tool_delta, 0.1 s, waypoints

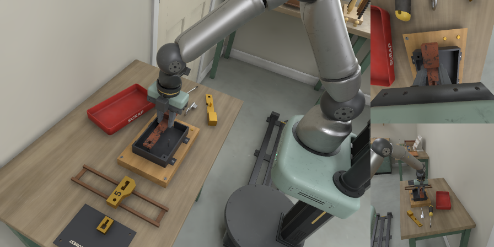R 8 580 567, 0 100 0, 90 0 -43, 26. Camera 665, 9 72 69, 99 -12 0

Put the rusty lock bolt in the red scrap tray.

R506486471500501498474
